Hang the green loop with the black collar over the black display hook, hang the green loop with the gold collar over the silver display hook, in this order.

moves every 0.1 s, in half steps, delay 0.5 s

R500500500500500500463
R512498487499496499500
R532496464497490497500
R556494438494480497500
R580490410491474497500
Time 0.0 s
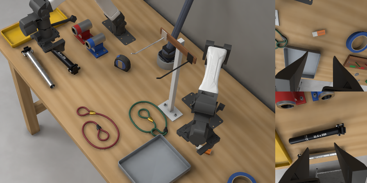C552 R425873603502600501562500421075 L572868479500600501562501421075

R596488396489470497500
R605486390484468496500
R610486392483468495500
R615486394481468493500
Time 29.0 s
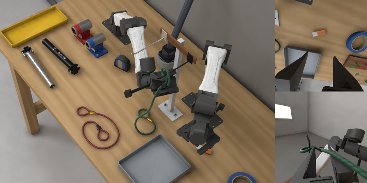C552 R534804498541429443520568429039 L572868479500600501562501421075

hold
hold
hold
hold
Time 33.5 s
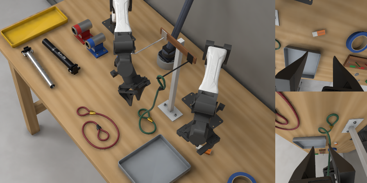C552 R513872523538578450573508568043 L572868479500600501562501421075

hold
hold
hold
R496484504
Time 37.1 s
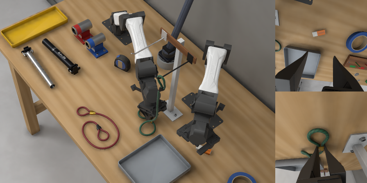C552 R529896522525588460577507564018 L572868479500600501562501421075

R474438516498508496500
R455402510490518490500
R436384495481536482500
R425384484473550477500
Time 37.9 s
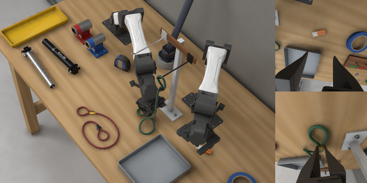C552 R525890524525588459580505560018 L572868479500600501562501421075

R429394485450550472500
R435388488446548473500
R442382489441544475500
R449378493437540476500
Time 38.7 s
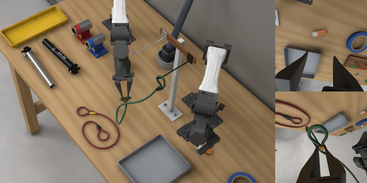C552 R499856518509552415599490504018 L572868479500600501562501421075

R489364520431526474500
R498366523431524471500
R502370524433522466500
R503374525433520464500
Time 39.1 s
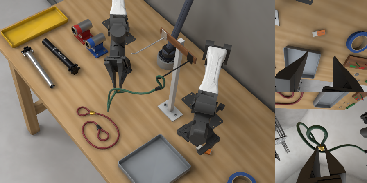C552 R492836517492518402596475488018 L572868479500600501562501421075

R501382523434518459500
R500398514437514456500
R500414503439508454500
R501426499445504456500
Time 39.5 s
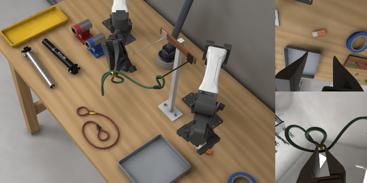C552 R489815519475482405589456485018 L572868479500600501562501421075

R513448501461500468500
R523466508478500482500
R521482509
R513488507
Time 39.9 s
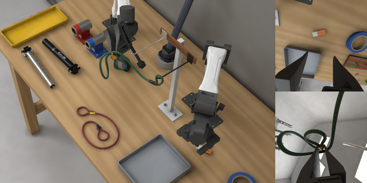C552 R490795523458456421575434497018 L572868479500600501562501421075

hold
R501492501496500499500
hold
R503494503
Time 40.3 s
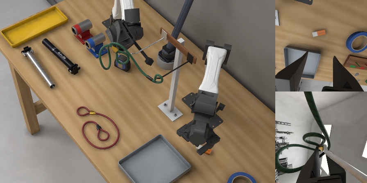C552 R491787523448448433562422513018 L572868479500600501562501421075

hold
hold
R486500498507492510500
R473506494520484519500
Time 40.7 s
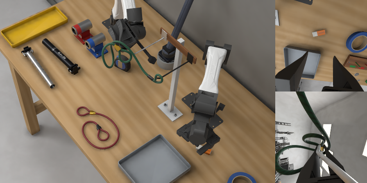C552 R493786523447447433561422514018 L572868479500600501562501421075

R466520492535470530500
R464530494545462531500
R472544498550454528500
R484558502557450521500
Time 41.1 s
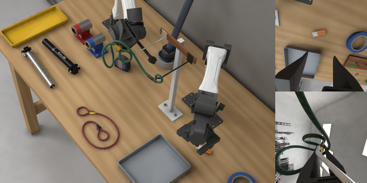C552 R493786523447447434561422514018 L572868479500600501562501421075

R493566507560448513500
R500560514560448504500
R506552522559450496500
R514544529558452489500
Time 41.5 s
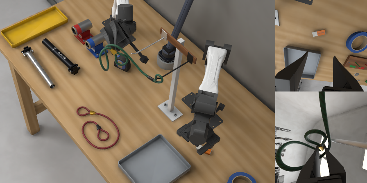C552 R488789521465454419570429510018 L572868479500600501562501421075

R521544533557454480500
R525548535559458476500
R532552539560460469500
R538550544560462463500
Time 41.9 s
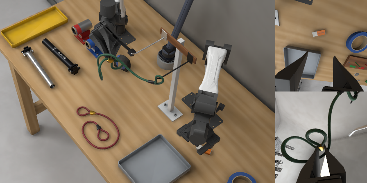C552 R486802521496485401574433507018 L572868479500600501562501421075

R545544551560466457500
R551538557557468455500
R557530559554472449500
R558526561551476449500
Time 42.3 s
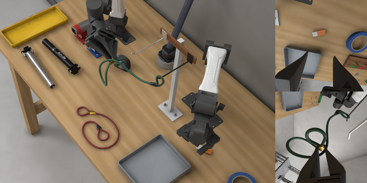C552 R490810526524518405566425502018 L572868479500600501562501421075

R549516552544482454500
R537510543533486462500
R523508528521492475500
hold
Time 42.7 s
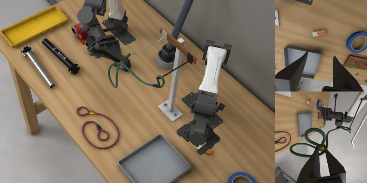C552 R497819534550541423548413485018 L572868479500600501562501421075

R506502508506498494500
hold
hold
hold
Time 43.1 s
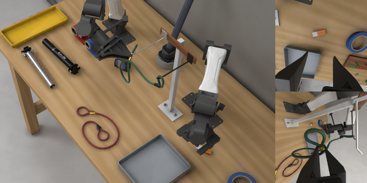C552 R506822543569542441526410467018 L572868479500600501562501421075

hold
hold
hold
hold
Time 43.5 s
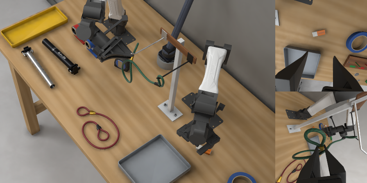C552 R507824545572541444522410462018 L572868479500600501562501421075

hold
hold
hold
hold
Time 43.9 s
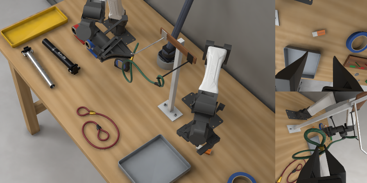C552 R507824545572541444522410463018 L572868479500600501562501421075

hold
hold
hold
hold
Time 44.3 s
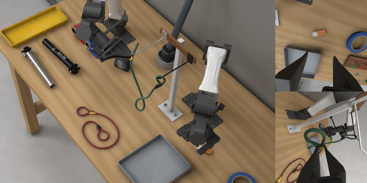C552 R507824545572541444522410462018 L572868479500600501562501421075

hold
hold
hold
hold
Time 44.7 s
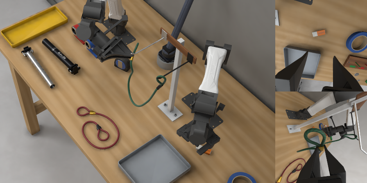C552 R507824545572541444522410462018 L572868479500600501562501421075

hold
hold
hold
hold
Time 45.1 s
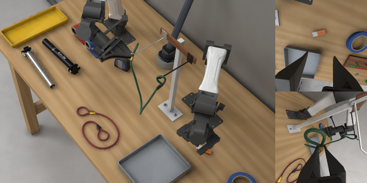C552 R507824545572541444522410462018 L572868479500600501562501421075

hold
hold
hold
hold
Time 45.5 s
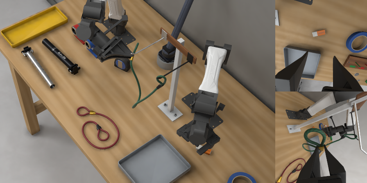C552 R507824545572541444522410462018 L572868479500600501562501421075

hold
hold
hold
hold
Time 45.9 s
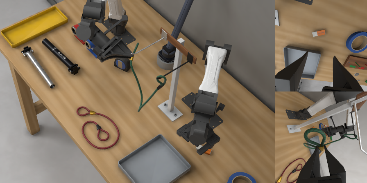C552 R507824545572541444522410462018 L572868479500600501562501421075

hold
hold
hold
hold
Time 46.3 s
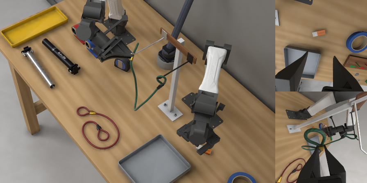C552 R507824545572541444522410462018 L572868479500600501562501421075

hold
hold
hold
hold
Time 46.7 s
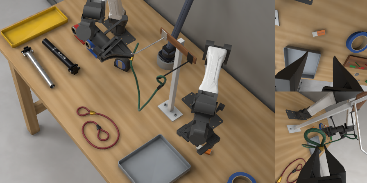C552 R507824545572541444522410462018 L572868479500600501562501421075

hold
hold
hold
hold
